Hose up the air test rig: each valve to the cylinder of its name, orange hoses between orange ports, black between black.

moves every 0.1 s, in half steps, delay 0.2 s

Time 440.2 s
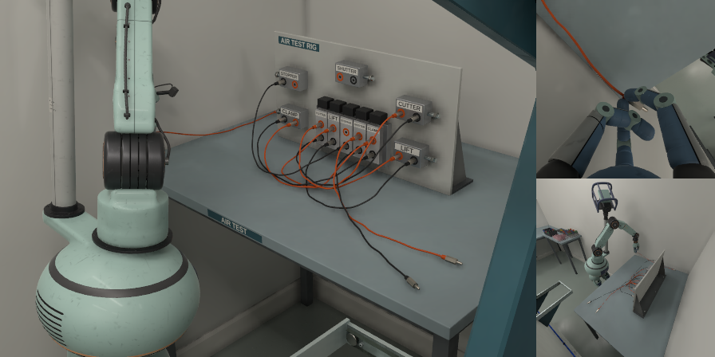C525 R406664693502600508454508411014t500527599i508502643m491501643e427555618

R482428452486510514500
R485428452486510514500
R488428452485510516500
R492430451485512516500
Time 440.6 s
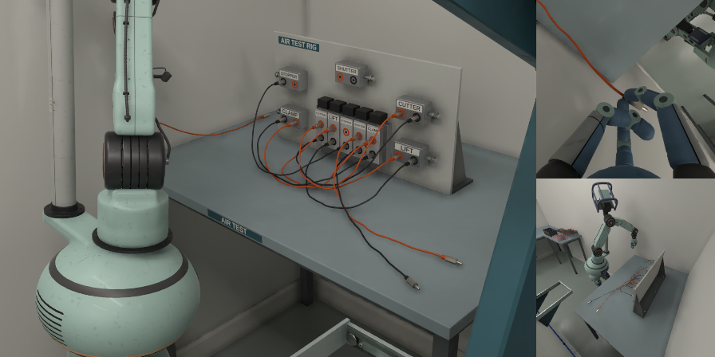C525 R401648682492600499448495415014t500527600i508502643m491501643e429549607

R493428452486512517500
R496428452486510517500
R496428452485510519500
R495428453486510517500
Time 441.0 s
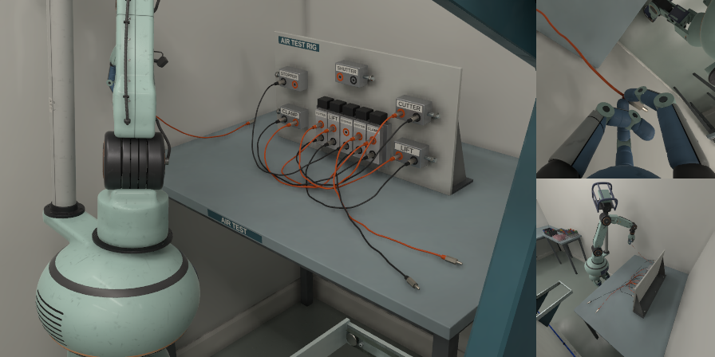C525 R400632671479597490443480421014t500527599i508502643m491501643e433545597

R496428455489510517500
R496424455490510516500
R495426459490508513500
R492428462492506512500
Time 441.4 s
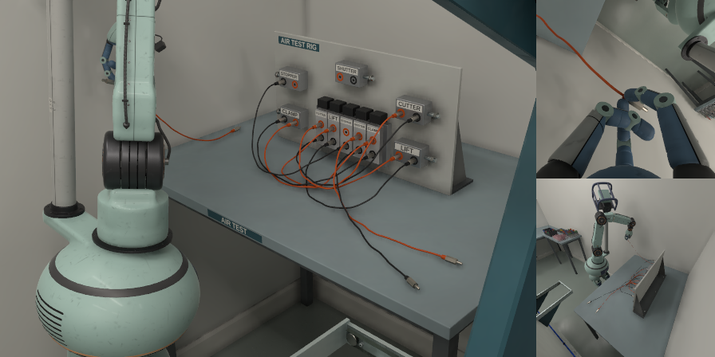C525 R398616661466593485440466428014t500527600i508502643m491501643e436542586

R491432469493506510500
R490440476
R490446479497500503500
R491458486
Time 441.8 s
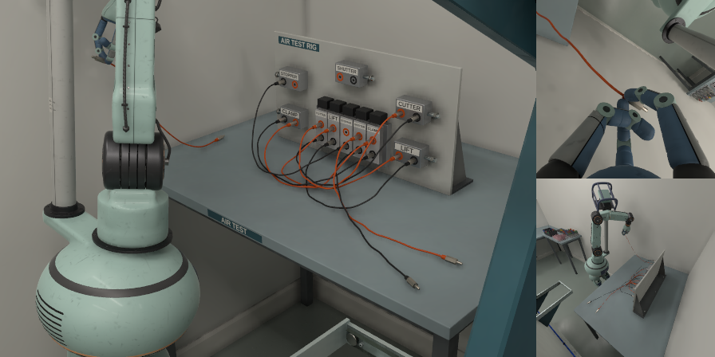C525 R396600653459590483440459432014t500527599i508502643m491501643e437540579

R493470493
R496484496
R499496499
hold
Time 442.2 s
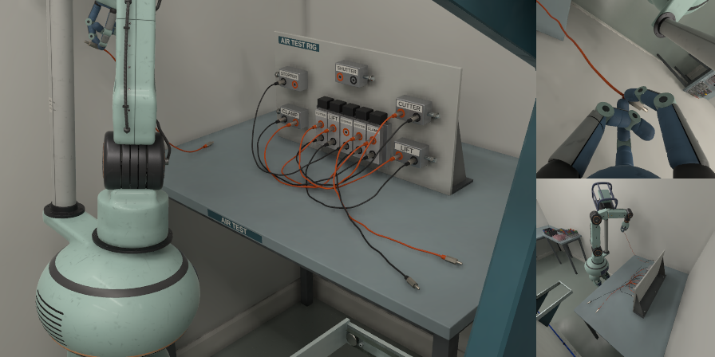C525 R395593651459589482440458432014t500527599i508502643m491501643e437540577

hold
R521512501501510499500
R544526500500522497500
R559532499501530496500
R562532499501534496500
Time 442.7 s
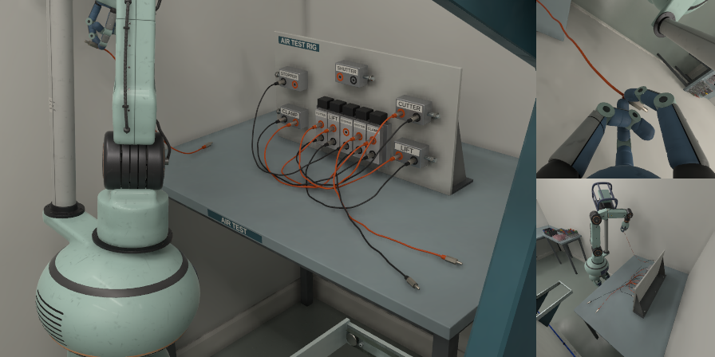C525 R398595651458589484436459435014t500527600i508502643m491501643e438540575

R562530499500534494500
R559528499500536494500
R557526499501536493500
R554524499501536493500
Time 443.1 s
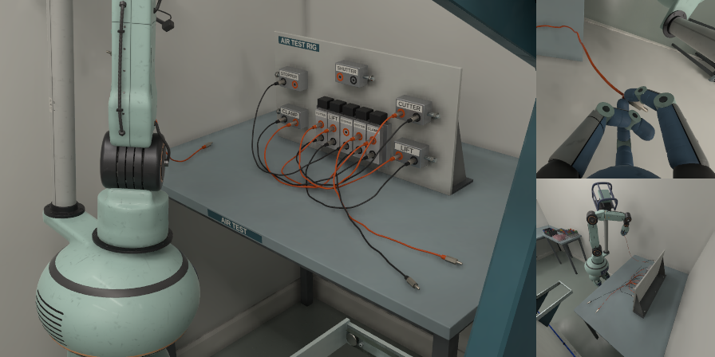C525 R411602651458591495421461453014t500527599i508502643m491501643e438539567

R551522499500534494500
R551520499497534494500
R550520500497536494500
R548520502500536494500
